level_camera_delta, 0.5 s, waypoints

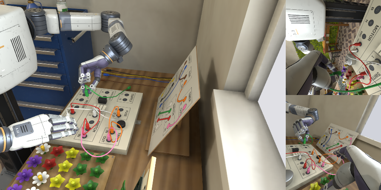R -251 474 448, 23 83 52, 83 -44 34, 96, tips 15 -12 123, 21 106 124, 4 106 125, -13 107 122, -28 104 102. L -204 480 672, -12 67 -74, 99 2 -14, 0, tips 16 -35 124, 17 -56 125, 7 -45 63, -10 -43 56, -22 -42 51. Base. Camera 661, 1 60 80, 100 -2 0

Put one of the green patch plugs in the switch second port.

R500500500500500500500t500500500i500500500r500500500 L502592490497503499501t503483494i503517493m500500499r500500500l500500500 B500500500
